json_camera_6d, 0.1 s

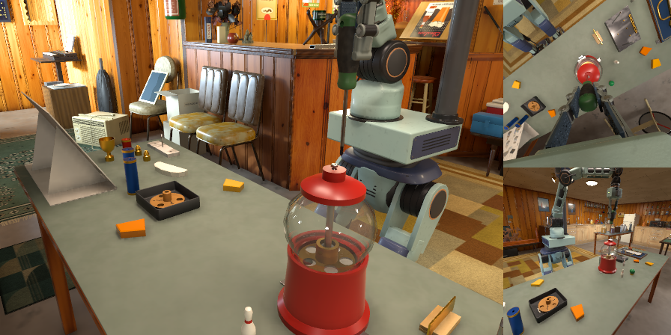R 142 -174 524, 0 93 36, 36 34 -87, 30. Base. Camera 486, 0 -93 -36
{"arm": {"position": [0.142, -0.174, 0.524], "rotation": [0.934, -0.130, 0.332, 0.357, 0.341, -0.870], "gripper": 0.030}, "base": [0.000, 0.000, 0.000]}

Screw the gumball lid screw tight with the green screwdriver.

{"arm": {"position": [0.131, -0.168, 0.522], "rotation": [0.935, -0.130, 0.331, 0.355, 0.341, -0.870], "gripper": 0.000}, "base": [0.000, 0.000, 0.000]}
